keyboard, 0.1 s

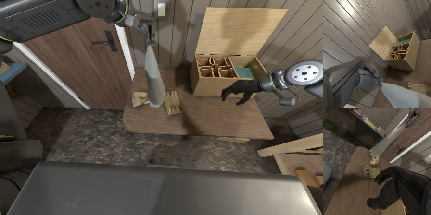R 295 370 270, 0 100 0, -88 0 48, 42, tips 13 12 104, 20 66 105, 6 67 105, -8 34 55, -18 33 50. L -40 201 396, 13 98 16, -60 21 -77, 0, tips 10 -37 105, 19 -42 106, 4 -42 107, -9 -36 47, -18 -35 43. Base. Head 3 57. Camera 613, 0 84 54, 100 0 0

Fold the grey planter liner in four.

R> x1
